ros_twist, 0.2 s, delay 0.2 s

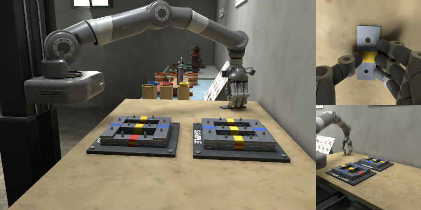R 724 353 29, 0 0 -100, 34 -94 0, 21, tips 0 -23 176, 30 21 178, 0 21 178, -30 21 178. Base. Camera 529 -980 334, -12 96 -24, 99 12 -1

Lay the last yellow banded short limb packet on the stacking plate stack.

twist: {linear: {x: 0.002, y: -0.001, z: -0.002}, angular: {x: 0.00, y: 0.00, z: 0.00}}
gripper: {position: 0.001}
thumb: {thumb_x: 0.000, thumb_y: -0.009, thumb_z: 0.001}
index: {index_x: 0.000, index_y: 0.014, index_z: -0.001}
middle: {middle_x: 0.000, middle_y: -0.006, middle_z: 0.001}
ring: {ring_x: 0.000, ring_y: -0.018, ring_z: 0.001}
cmd_vel: {linear: {x: 0.000, y: 0.000}, angular: {z: 0.00}}
